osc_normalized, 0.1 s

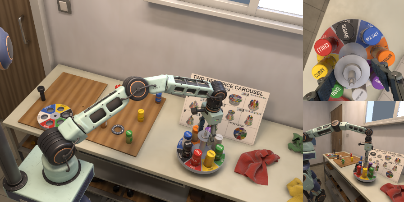R 472 -502 183, 0 0 -100, 77 64 0, 79. Base. Camera -556 -505 1302, 70 19 -68, 32 -94 6

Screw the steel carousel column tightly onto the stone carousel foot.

[0.000, 0.000, 0.000, 0.000, 0.000, 0.000, -0.18, 0.000, 0.000, 0.000]
